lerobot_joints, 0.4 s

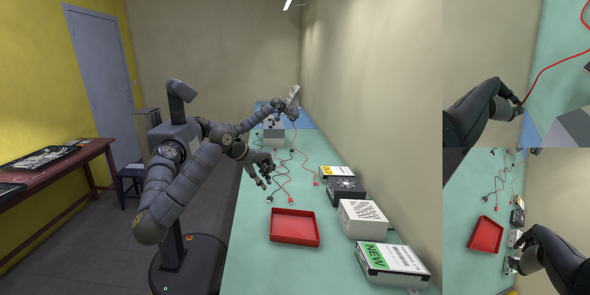R joints 56 71 -17 121 90 -84 -33, 472 -314 244, 48 -22 -85, 40 92 -1, 11, tips 15 29 124, 15 65 125, 6 43 75, -10 41 66, -21 39 60. L joints 55 51 -12 78 22 -77 -35, 625 626 202, 10 73 -67, -99 14 1, 0, tips 15 -37 125, 17 -53 126, 6 -44 67, -10 -41 59, -22 -40 54. Torso joints 587. Base. Camera 491 -949 627, -23 90 -37, 97 22 -6
{"right_j1.pos": 55.5, "right_j2.pos": 70.8, "right_j3.pos": -17.2, "right_j4.pos": 121.3, "right_j5.pos": 90.3, "right_j6.pos": -83.9, "right_j7.pos": -33.2, "right_grip.pos": 11, "right_thumb_x.pos": 14.7, "right_thumb_y.pos": 28.5, "right_thumb_z.pos": 124.1, "right_index_x.pos": 15.3, "right_index_y.pos": 65.1, "right_index_z.pos": 125.3, "right_middle_x.pos": 6.0, "right_middle_y.pos": 43.5, "right_middle_z.pos": 74.8, "right_ring_x.pos": -9.8, "right_ring_y.pos": 40.6, "right_ring_z.pos": 66.1, "right_little_x.pos": -21.4, "right_little_y.pos": 39.1, "right_little_z.pos": 59.6, "left_j1.pos": 55.2, "left_j2.pos": 51.4, "left_j3.pos": -12.3, "left_j4.pos": 77.7, "left_j5.pos": 21.9, "left_j6.pos": -77.5, "left_j7.pos": -34.8, "left_grip.pos": 0, "left_thumb_x.pos": 15.4, "left_thumb_y.pos": -37.3, "left_thumb_z.pos": 125.4, "left_index_x.pos": 17.1, "left_index_y.pos": -52.8, "left_index_z.pos": 126.0, "left_middle_x.pos": 6.1, "left_middle_y.pos": -44.1, "left_middle_z.pos": 67.2, "left_ring_x.pos": -9.9, "left_ring_y.pos": -41.5, "left_ring_z.pos": 59.5, "left_little_x.pos": -21.8, "left_little_y.pos": -40.3, "left_little_z.pos": 54.0, "t1.pos": 586.8, "forward.pos": 0.0, "left.pos": 0.0, "turn_left.pos": 0.0}

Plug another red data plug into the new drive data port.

{"right_j1.pos": 55.9, "right_j2.pos": 70.3, "right_j3.pos": -17.6, "right_j4.pos": 121.3, "right_j5.pos": 90.0, "right_j6.pos": -84.1, "right_j7.pos": -33.0, "right_grip.pos": 11, "right_thumb_x.pos": 14.7, "right_thumb_y.pos": 28.6, "right_thumb_z.pos": 124.2, "right_index_x.pos": 15.2, "right_index_y.pos": 65.5, "right_index_z.pos": 125.0, "right_middle_x.pos": 5.9, "right_middle_y.pos": 43.4, "right_middle_z.pos": 74.7, "right_ring_x.pos": -9.9, "right_ring_y.pos": 40.6, "right_ring_z.pos": 66.2, "right_little_x.pos": -21.1, "right_little_y.pos": 39.0, "right_little_z.pos": 58.9, "left_j1.pos": 59.9, "left_j2.pos": 45.4, "left_j3.pos": -16.2, "left_j4.pos": 74.7, "left_j5.pos": 20.3, "left_j6.pos": -76.2, "left_j7.pos": -35.7, "left_grip.pos": 0, "left_thumb_x.pos": 15.3, "left_thumb_y.pos": -45.3, "left_thumb_z.pos": 123.1, "left_index_x.pos": 17.9, "left_index_y.pos": -45.5, "left_index_z.pos": 124.2, "left_middle_x.pos": 6.1, "left_middle_y.pos": -44.1, "left_middle_z.pos": 67.3, "left_ring_x.pos": -10.0, "left_ring_y.pos": -41.5, "left_ring_z.pos": 59.0, "left_little_x.pos": -21.6, "left_little_y.pos": -40.3, "left_little_z.pos": 53.6, "t1.pos": 586.8, "forward.pos": 0.0, "left.pos": 0.0, "turn_left.pos": 4.2}
